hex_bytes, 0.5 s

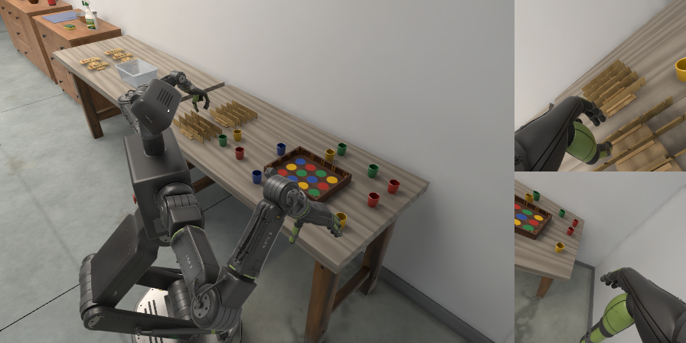R 143 719 650, 0 100 0, 93 0 38, 96, tips 15 -12 123, 21 106 124, 4 106 125, -13 107 122, -28 104 102. L -300 905 1704, 1 100 -1, -74 0 -67, 36, tips 15 -21 124, 24 -72 125, 7 -72 125, -10 -40 66, -22 -39 60. Base. Camera 1012, 0 62 79, 100 0 0

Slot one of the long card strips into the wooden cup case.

8048037FF8008008000008008008008008008008008008008008008008008008006BA7C78ED8008008009FA800800800800800800800800800800800800800800800800800800
